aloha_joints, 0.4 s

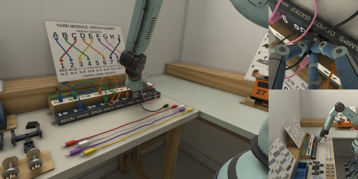R joints -2 37 114 -111 32 31, 545 -100 58, 49 -48 -73, 34 88 -34, 3, tips 0 -11 146, 3 2 143, -13 8 146. Torso joints 271. Base. Camera -39 349 326, 76 -56 -33, -58 -81 4
[-0.041, 0.651, 1.993, -1.933, 0.563, 0.546, 0.02, 0.000, -0.011, 0.146, 0.003, 0.002, 0.143, -0.013, 0.008, 0.146, 0.271, 0.000, 0.000, 0.000]

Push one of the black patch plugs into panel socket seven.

[-0.040, 0.661, 1.987, -1.940, 0.563, 0.553, 0.00, 0.000, -0.001, 0.141, -0.002, -0.001, 0.140, -0.001, -0.001, 0.139, 0.271, 0.000, 0.000, 0.000]
